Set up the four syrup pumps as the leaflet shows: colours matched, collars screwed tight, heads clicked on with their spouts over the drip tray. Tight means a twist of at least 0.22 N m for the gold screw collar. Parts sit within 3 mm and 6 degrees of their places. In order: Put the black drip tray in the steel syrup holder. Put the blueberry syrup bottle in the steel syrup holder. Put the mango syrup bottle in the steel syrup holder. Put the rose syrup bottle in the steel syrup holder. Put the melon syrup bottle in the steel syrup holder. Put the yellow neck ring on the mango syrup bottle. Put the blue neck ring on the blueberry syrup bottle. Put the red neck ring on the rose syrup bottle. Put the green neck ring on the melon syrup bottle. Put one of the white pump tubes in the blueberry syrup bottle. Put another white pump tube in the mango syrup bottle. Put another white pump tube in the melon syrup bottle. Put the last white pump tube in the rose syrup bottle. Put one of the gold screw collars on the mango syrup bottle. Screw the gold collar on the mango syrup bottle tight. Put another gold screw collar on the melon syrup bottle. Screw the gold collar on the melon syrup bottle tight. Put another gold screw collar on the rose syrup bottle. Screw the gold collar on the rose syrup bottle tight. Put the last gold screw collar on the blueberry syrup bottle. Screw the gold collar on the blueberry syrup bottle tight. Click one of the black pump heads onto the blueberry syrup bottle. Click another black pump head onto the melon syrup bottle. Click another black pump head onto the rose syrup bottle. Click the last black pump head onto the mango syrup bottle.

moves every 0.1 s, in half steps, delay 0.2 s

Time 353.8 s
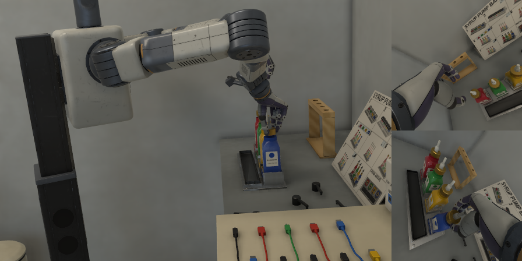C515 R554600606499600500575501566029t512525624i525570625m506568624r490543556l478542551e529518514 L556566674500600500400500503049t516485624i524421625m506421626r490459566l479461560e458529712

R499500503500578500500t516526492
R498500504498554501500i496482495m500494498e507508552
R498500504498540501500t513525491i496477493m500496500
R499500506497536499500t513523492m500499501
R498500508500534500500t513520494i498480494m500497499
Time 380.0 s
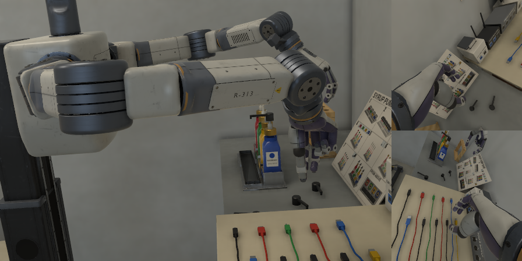C515 R547579455500600500546500589036t514521624i524572625m506572625r490540566l478539560e465525399 L578566557500600500409500542049t516485624i524421625m506421626r490459566l479461560e502530631

hold
hold
hold
hold
hold
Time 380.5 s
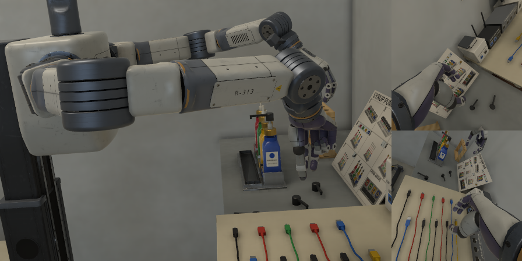C515 R547579456500600499545501589036t514521624i524572625m506572625r490540566l478539560e465524400 L578566558500600500409500542049t516485624i524421625m506421626r490459566l479461560e502530631

hold
L504526510500486500500t499502500i500499500m500499500
L507554522500472500500
L507572531500466500500
L507574531500464500500
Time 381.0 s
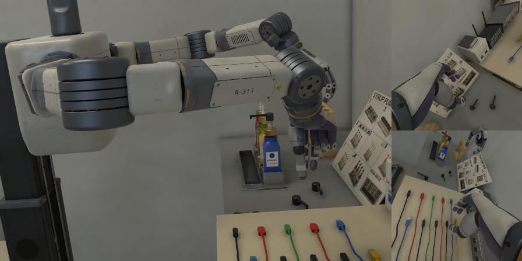C515 R547579456500600499545501589036t514521624i524572625m506572625r490540566l478539560e465524400 L578568559500600500408500539049t515485624i524421625m506421626r490459566l479461560e502531632

L507578531500460500500
L509576530500460500500e499524498
L509576530500460500500
L509576530502462499500
L507576531502462499500
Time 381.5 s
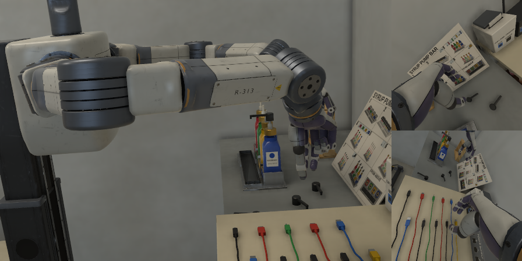C515 R547579456500600499545501589036t514521624i524572625m506572625r490540566l478539560e465524400 L580588567500600499400500506052t515487624i524420625m506420626r490459566l479461560e501539633

L508576532500460500500
L509574530500460500500
L508570528500462500500
L507566526502462499500e509526473
L506562525503460501500
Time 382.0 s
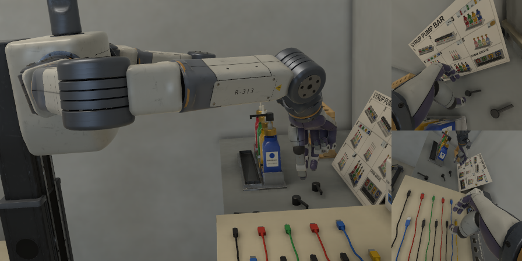C515 R547579456500600499545501589036t514521624i524572625m506572625r490540566l478539560e465524400 L583608576500600499405500470052t515487624i524420625m506420626r490459566l479461560e502548629

L507558522500462500500
L505558520500466500500
L504560518500472500500
L503560517500482500500
L502542511500490500500
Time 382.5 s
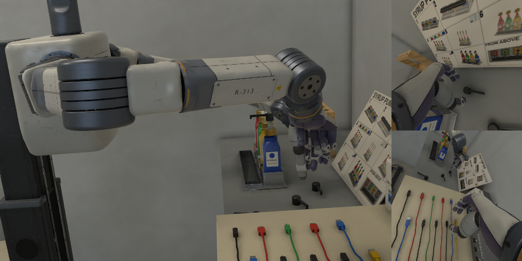C515 R547579456500600499545501589036t514521624i524572625m506572625r490540566l478539560e465524400 L584624582500600500420500440052t515487624i524420625m506420626r490459566l479461560e503556621

hold
hold
L500498500
hold
hold
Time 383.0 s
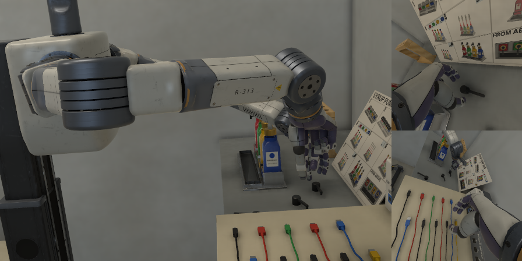C515 R547579456500600499545501589036t514521624i524572625m506572625r490540566l478539560e465524400 L585632584500600500426500432052t515487624i524420625m506420626r490459566l479461560e503560618

L499524503t500488500i500512500m500512500
L499544503502500499500
L498550501t500488500i500512500m500513500e499518484
L500538500t500490500i500512500m500512500
L500520500t500490500i500507500m500506500
Lt500495500i500505500m500506499
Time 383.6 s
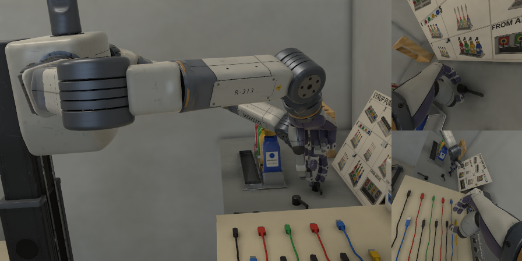C515 R547579456500600499545501589036t514521624i524572625m506572625r490540566l478539560e465525400 L585639585500600500426500433029t515476624i524431625m506432626r490459566l479461560e503563616

Li499502499m500503498
Lt501490496i499506498m500507497r500500497l500499498
L500502500t502482494i498509497m500510496l501500497
Lt502480493m500510496r500500497l501499497
Lt502480494i498510497m500511496r500500497l501499497
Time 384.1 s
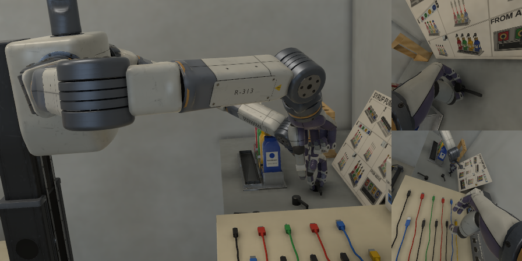C515 R547579456500600499545501589036t514521624i524572625m506572625r490540566l478539560e465525400 L585642585500600500426501433020t515472625i524437625m506438625r490459566l478461559e503564615

Lr500500497
Lr500500497l500500498
Lr500500497l500500498
hold
Lr500499497l500499498
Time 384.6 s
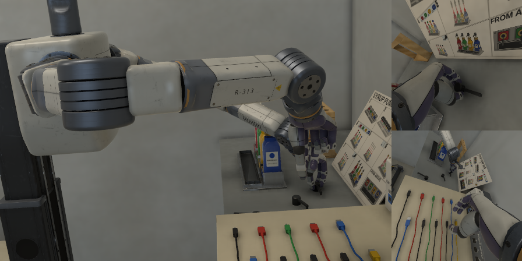C515 R547579456500600499545501589036t514521624i524572625m506572625r490540566l478539560e465525400 L585642585500600500426501433018t515471624i524438625m506438626r490460560l479460554e503564615

L500496500
L500472500
L501442502r500499498l500499498
L501412502
L499398506e504448533
L501390516
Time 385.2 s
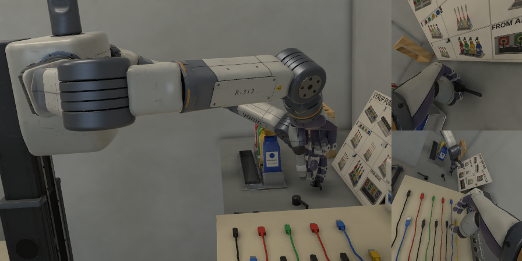C515 R547579456500600499545501589036t514521624i524572625m506572625r490540566l478539560e465525400 L585636585501600500426501433018t515471624i524438625m506438626r490459557l478459552e503562617

L501396528501502502500
L502412537499512503500
L501432544500526500500
L502446548500534500500
L501458551500536500500e466468559
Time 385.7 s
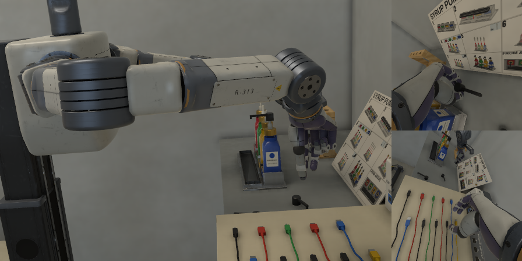C515 R547579456500600499545501589036t514521624i524572625m506572625r490540566l478539560e465524400 L585610590500600501424501435018t515471624i524438625m506438626r490458556l478458551e502549627

L503464557498538501500
L501470563498540501500
L501472566500538500500
L497474568500538500500
L493476568500538500500
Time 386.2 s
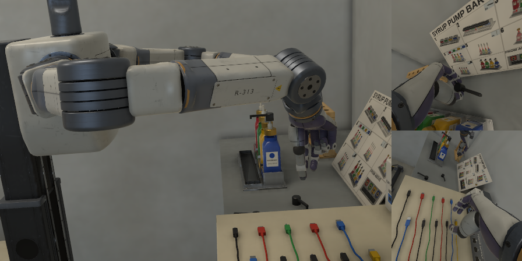C515 R547579456500600499545501589036t514521624i524572625m506572625r490540566l478539560e465525400 L585599604500600500407500464018t515471624i524438625m506438626r490458556l478458551e493542642

L488476564499538498500
L483476563499538498500
L476476560500538500500
L472476557500538500500
L468476555500540500500
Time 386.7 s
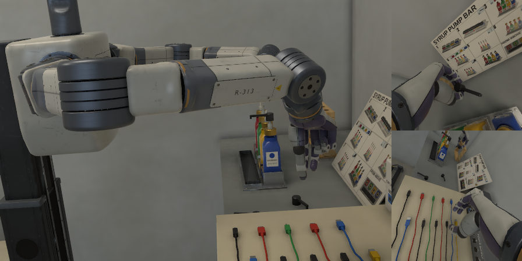C515 R547579456500600499545501589036t514521624i524572625m506572625r490540566l478539560e465525400 L583592621501600500400501497018t515471624i524438625m506438626r490458556l478458551e482540653

L463476554500540500500
L457478553500538500500
L451478547500538500500
L450478545500540500500e463486521
L453478541501540502500
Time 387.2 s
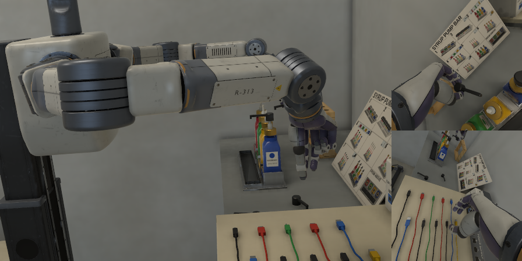C515 R547579456500600499545501589036t514521624i524572625m506572625r490540566l478539560e465525400 L574586635501600500405501532018t515471624i524438625m506439626r490458556l478458551e471538661

L458482538501538502500
L462486533498538501500
L465492531498538501500
L463498532500532500500
L465506531501524502500
